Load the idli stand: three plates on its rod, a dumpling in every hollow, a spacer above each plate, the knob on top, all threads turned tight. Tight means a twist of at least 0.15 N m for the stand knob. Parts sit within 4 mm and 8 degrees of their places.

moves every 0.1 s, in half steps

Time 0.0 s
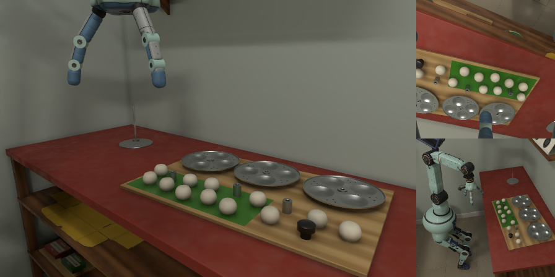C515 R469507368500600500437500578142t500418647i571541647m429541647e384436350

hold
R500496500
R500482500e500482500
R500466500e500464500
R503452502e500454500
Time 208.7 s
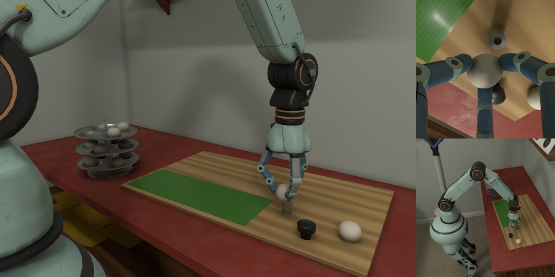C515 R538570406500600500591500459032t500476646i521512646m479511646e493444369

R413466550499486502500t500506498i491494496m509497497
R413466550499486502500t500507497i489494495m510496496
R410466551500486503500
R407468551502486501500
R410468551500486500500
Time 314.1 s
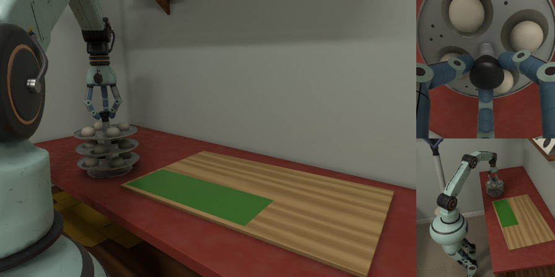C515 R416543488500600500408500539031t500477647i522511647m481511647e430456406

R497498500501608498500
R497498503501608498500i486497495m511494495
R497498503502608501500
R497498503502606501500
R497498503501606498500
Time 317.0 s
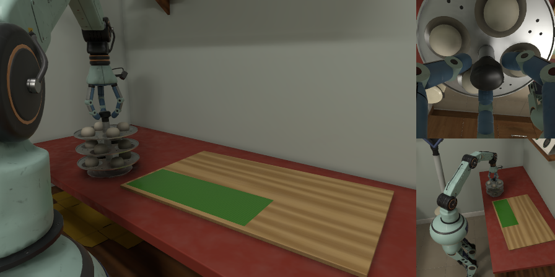C515 R416543488500600500544500410040t500473646i525515647m475514648e430457406

Rm499501499
R498500499500494500500
R500500500500456500500m501500500
R500500500500416500500
R500500500500400500500i499500500
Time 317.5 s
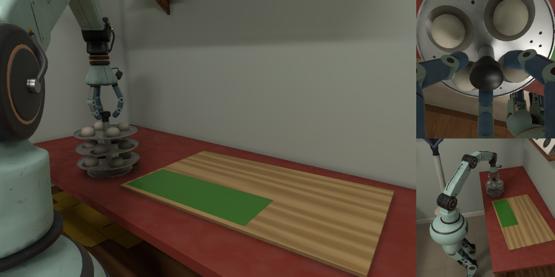C515 R416543488500600500571500429044t500471646i526515647m474515647e430457406

R500500500500398500500
R500500500499396502500
R500500500499396502500
R500500500500398500500
R500500500500398500500
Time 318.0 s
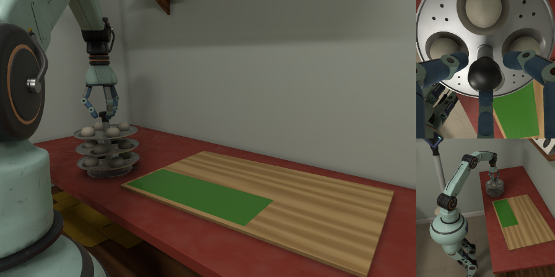C515 R416543488500600500598500519043t500471646i525515647m474515647e430457406

R500500500500396500500
R500500500499396502500
R500500500499396502500
R500500500500398500500
R500500500500396500500
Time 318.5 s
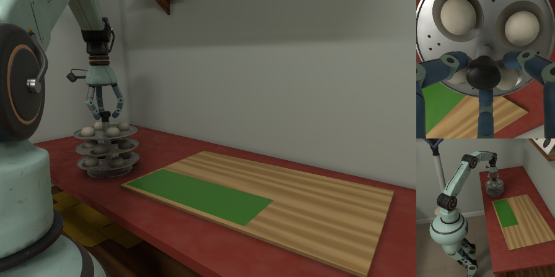C515 R416543488500600500538500592043t500471646i525515647m474515647e430456406

R500500500500396500500
R500500500500396500500
R500498500500398500500
R500498500500396500500
R500500500500396500500
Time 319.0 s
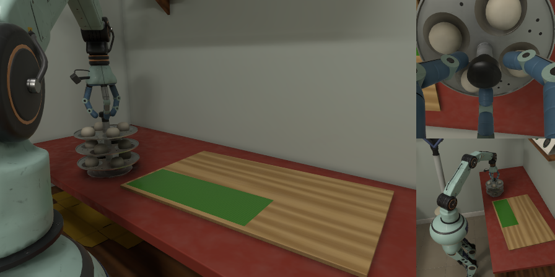C515 R416543488500600501445499583043t500471646i525515647m474515647e430456405

R500500500498396499500
R500500500498396499500
R500500500499394502500
R500500500499396502500
R500500500500398500500
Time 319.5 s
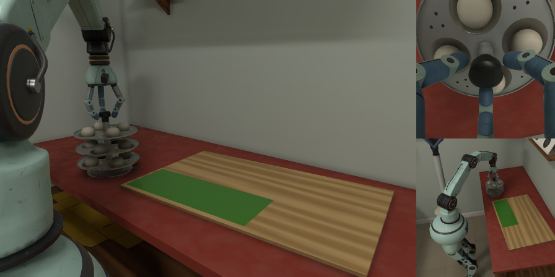C515 R416543488500600500400500499043t500471646i525515647m474515647e430456406

R500500500500396500500
R500500500500396500500
R500500500500396500500
R500500500500396500500
R500500500500402500500i499499499m501499499
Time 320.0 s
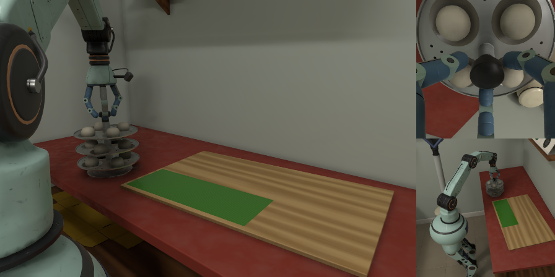C515 R416543488500600500446500416043t500471646i525515647m474515647e430456406

R500502500500440500500t500504499i494496498m506496498
Rt500499500i499499500m501499500
Rt500504499i495497499m505497499
Rt500500501i502501501m498501501
Rt500504500i501500500m503498500
Rt500503501m503498501
